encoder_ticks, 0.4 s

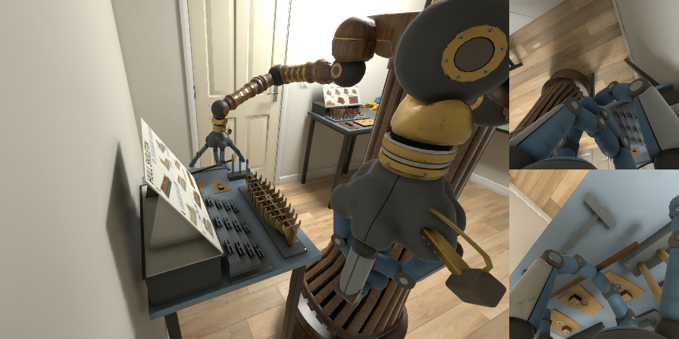R joints 86 82 -110 111 72 -72 -61, 537 -526 60, 6 -1 -100, 0 100 -1, 0, tips 0 -9 163, 135 0 166, 0 10 163, -135 0 166. L joints 73 93 -79 114 98 -99 -117, 581 410 357, -1 0 -100, 94 35 -1, 3, tips 0 16 165, -25 0 113, -1 -7 177, 15 0 151. Torso joints 381. Base. Camera 812 544 645, -36 -80 -49, -92 39 4
3030,2976,802,3316,2870,1227,1354,0,0,-9,163,135,0,166,0,10,163,-135,0,166,2876,3111,1151,3351,3161,921,716,3,0,16,165,-25,0,113,-1,-7,177,15,0,151,381,0,0,2048

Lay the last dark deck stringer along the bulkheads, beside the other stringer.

3079,3046,871,3393,2966,1193,1213,0,0,-3,158,130,0,170,0,0,156,-130,0,170,2876,3111,1151,3350,3161,921,716,3,0,16,165,-26,0,113,0,-8,177,18,0,149,381,0,0,2048
